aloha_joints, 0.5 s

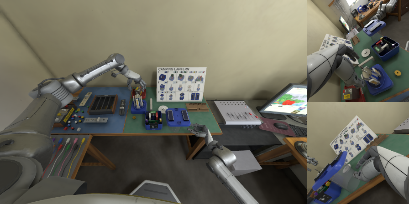R joints -10 36 -29 112 15 -3 92, 517 -183 72, 33 92 -21, 94 -34 0, 4, tips 16 36 134, 17 65 136, 7 47 80, -11 44 72. L joints 60 51 -47 85 100 -71 -45, 700 215 207, 0 0 -100, -14 99 0, 77, tips 11 -5 134, 25 -98 136, 7 -98 135, -11 -43 71. Torso joints 785. Base. Head 8 46. Camera 135 11 683, 69 10 -72, 14 -99 0
[1.039, 0.895, -0.828, 1.480, 1.753, -1.248, -0.780, 0.74, 0.011, -0.005, 0.134, 0.025, -0.098, 0.136, 0.007, -0.098, 0.135, -0.011, -0.043, 0.071, -0.181, 0.624, -0.513, 1.951, 0.268, -0.060, 1.612, 0.04, 0.016, 0.036, 0.134, 0.017, 0.065, 0.136, 0.007, 0.047, 0.080, -0.011, 0.044, 0.072, 0.785, 0.000, 0.000, 0.000, 0.138, 0.802]

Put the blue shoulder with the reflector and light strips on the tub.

[1.012, 0.874, -0.836, 1.459, 1.737, -1.231, -0.812, 0.74, 0.011, -0.005, 0.134, 0.025, -0.098, 0.136, 0.007, -0.098, 0.135, -0.011, -0.043, 0.072, -0.180, 0.624, -0.513, 1.951, 0.268, -0.060, 1.612, 0.03, 0.016, 0.036, 0.134, 0.016, 0.065, 0.136, 0.007, 0.047, 0.080, -0.011, 0.044, 0.072, 0.785, 0.000, 0.000, 0.000, 0.138, 0.802]
